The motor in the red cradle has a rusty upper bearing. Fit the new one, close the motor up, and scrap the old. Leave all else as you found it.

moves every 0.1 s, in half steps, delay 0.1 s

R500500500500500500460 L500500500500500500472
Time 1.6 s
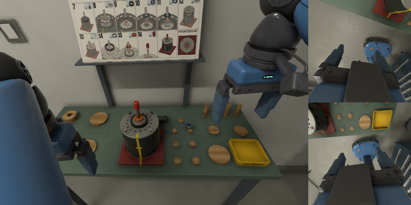C539 R540562310500600500600500507094e584528248 L443578288500600500600500507094e488539225

R491500495500494500460 L495500509506504499500
R476502489500486500460 L485498524514510496500
R455508480500478500500 L470498547519514493500
R434512473500472500460 L456500571525518492500
R423514469500470500469 L447502584529520494500
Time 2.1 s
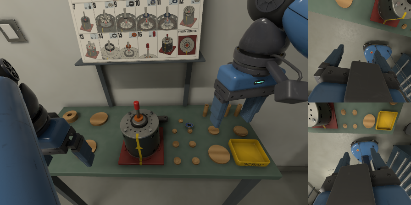C539 R534563307500600500599500517066e581528248 L440578293503600509600497500094e485538227

R421514467500470500500 L444500589531520494500
R421512469500468500500 L442498589532518496500
R423512469500468500500 L442496591532518497500
R438510472500474502500 L446496586530518498500
R455508480500478502500 L449496582530518500500
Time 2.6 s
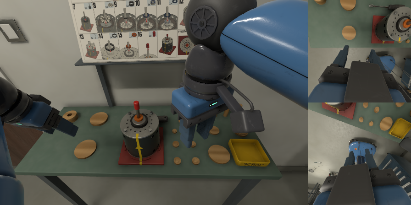C539 R510567298501600500588499548035e570523246 L423579320514592537597494478066e470527238

R472504488500484502500 L457496569528516500500
R489500493500492500500 L469496551526512500500
R500500498 L482496533520508501500
L492498513
hold
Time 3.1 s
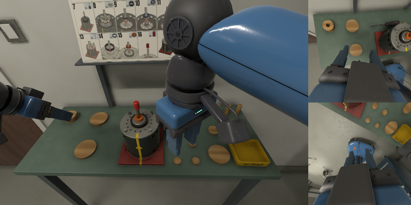C539 R505568296501600500583499556035e566520245 L414578335520582554594500466066e458512248

hold
hold
hold
L502500498
L503498495 B502501500
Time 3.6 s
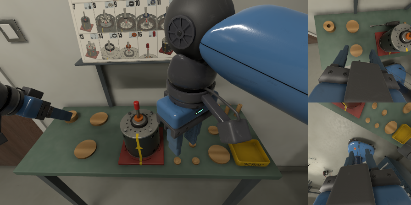C539 R506568296500600500583500556035e566520245 L414578335520582554594500466066e457512248

L505498493 B503502500
L505500493 B504503500
L505502491 B505503499
L505500489 B506504499
L509500489 B506504500
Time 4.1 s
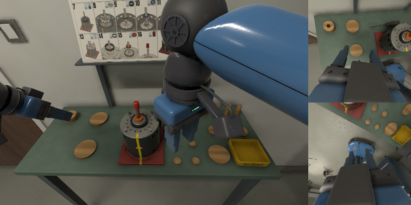C539 R504568298500600500583500556035e565520247 L414578335520582554594500466066e458515247

L510500486 B507504500
L512498482 B508505499
L513500480 B508506499
L512500482 B509506499
L513500480 B510506500
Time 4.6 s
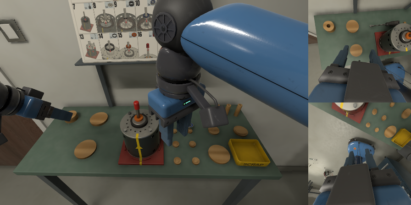C539 R502568302500600500583500556035e562520251 L414578334520582554594500466066e459521247

L515500478 B511507500
L515500478 B512508499
L515500478 B512508499
L517502475 B512508499
L516500473 B513508499
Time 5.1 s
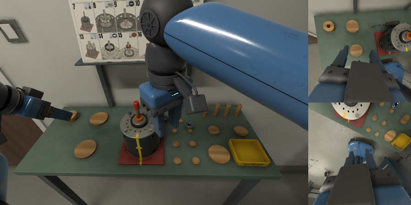C539 R497568308500600500583500556035e558520257 L414578335520582554594500465066e460528247

L516498473 B513509499
L518500473 B513509499
L518500471 B514509499
L518500471 B514509499
L518500473500498500500 B514509499
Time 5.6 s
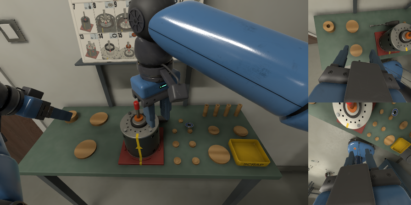C539 R493568315500600500583500555035e553520264 L414578335520582554594500465066e460533248

L518500471 B514509499
L518500471 B514509499
L518500471 B514509499
L518500471 B514509499
L518500473 B513509499
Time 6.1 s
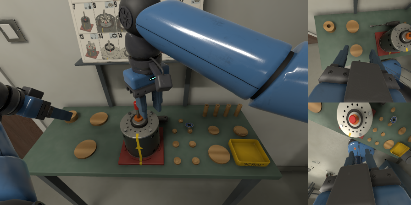C539 R487568323500600500584500555035e548520271 L414578335519582554594500466066e461538249

L516500473 B513508499
L516500473 B513508499
L519498475 B512508499
L517498475 B512508499
L515500476 B512508499
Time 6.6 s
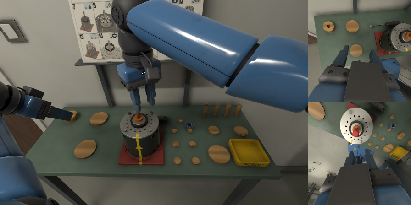C539 R483568330500600500584500554035e543520278 L414578335520582554594500465066e462541251

L515500478 B511507499
L513500480 B510506500
L513498480 B510506500
L513498480 B509506499
L512498484500498500500 B508506499
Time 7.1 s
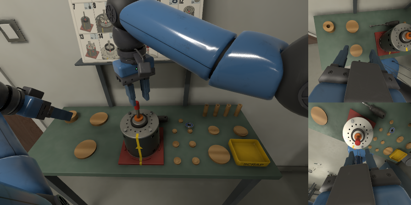C539 R479568336500600500584500554035e539520284 L414578335520582554594500465066e462543252

L510500484 B507505500
L508500487 B506504500
L507500489 B505503499
L507498489 B505503499
L507498491 B504503500
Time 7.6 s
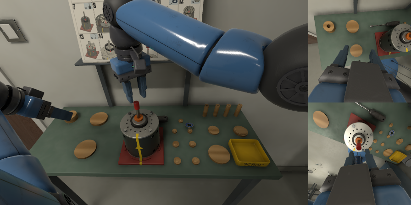C539 R477568340500600500584500554035e536520288 L414578335520582554594500466066e463544253

L505500493 B503502500
hold
L502500498 B501501500
hold
hold
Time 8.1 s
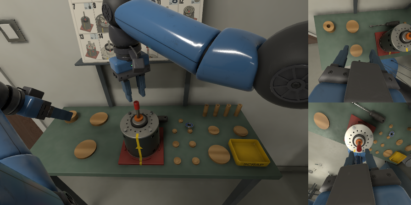C539 R476568341500600500584500554035e535520289 L414578335520582554594500466066e463544253

hold
R500514500
R498528500
R498534500
R500534500
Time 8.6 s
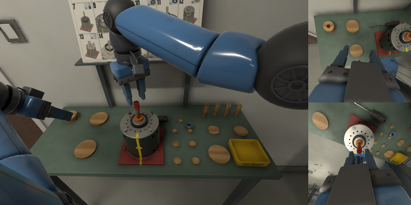C539 R476571341501600500584500554035e535521289 L414578335520582554594500466066e463544253

R502532500
R500528500
R500516500
hold
hold
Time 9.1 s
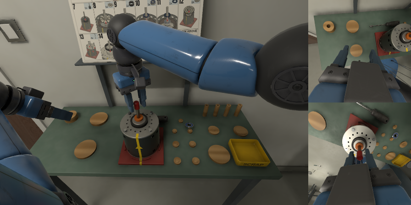C539 R476579341501600500584500554035e536521289 L414578335520582554594500466066e463544253

R500498500500500500466
hold
hold
hold
hold
hold
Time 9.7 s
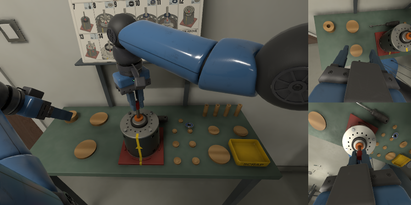C539 R475579341500600500584500554017e536521289 L414578335520582554594500466066e463544253

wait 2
R500494500
R500486500
R500476500
R502472498
R500466498
R500462498
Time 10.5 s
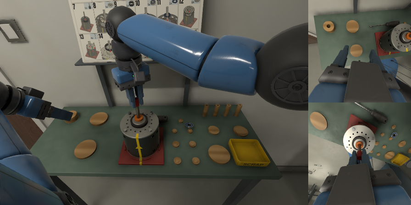C539 R475575341500600500584500554017e536521289 L414578335520582554594500466066e463544253

R500474500
hold
hold
hold
hold
R522500497500506500500
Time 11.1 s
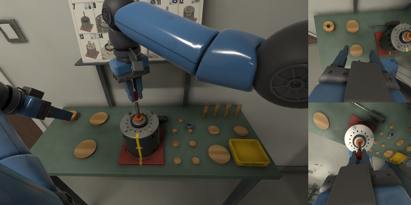C539 R475569341500600500584500554017e535520289 L414578335520582554594500466066e463544253

R545502492500516500500
R568510484500522500500
R588520477500522500500
R591532473500524500500
R587544472500524500500
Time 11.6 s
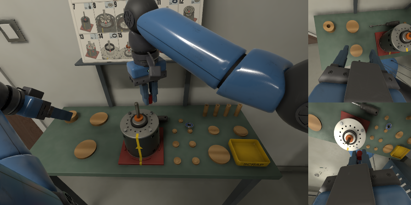C539 R489572338500600500591500542017e546530283 L414578335520582554594500466066e463544253

R581554470500524498500
R575562473500524498500
R568570478500522500500
R562578483500522500500
R555584490500520500500
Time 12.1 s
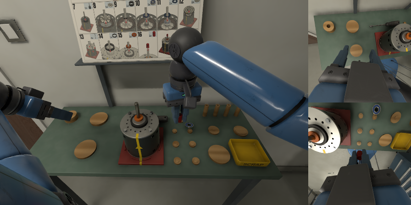C539 R511588330500600500598500520017e563540271 L414578335520582554594500466066e463544253

R550588497500518500500
R543590502500518500500
R535592505502516500500
R525592507502512500500
R517588506502510500500
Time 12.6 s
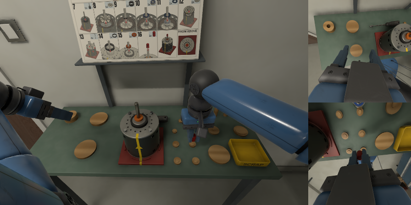C539 R525613330500600500600500502017e570543265 L414578335520582554594500466066e463544253

R508568503
R504546501500502500500
R500534500
R500526500
R500514500
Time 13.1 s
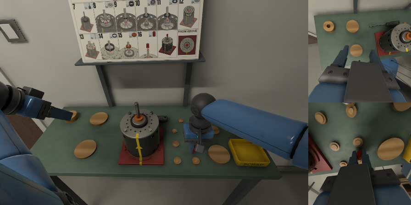C539 R527630331501600500600499497017e568542269 L414578335520582554594500466066e463544253

hold
hold
R500500500
R500498500500500500517
hold
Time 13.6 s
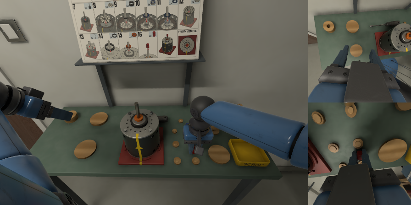C539 R527632331501600500600499497017e568541270 L414578335520582554594500466066e463544253

hold
hold
hold
hold
hold
hold
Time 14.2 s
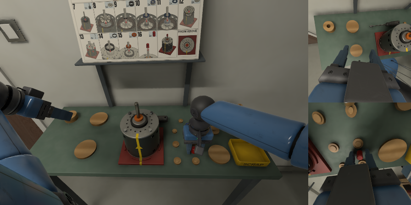C539 R527632331501600500600499497034e568541270 L414578335520582554594500466066e463544253

hold
hold
R500478500
R500456500500500500512
R498440498500498500500
R493426497500494500500
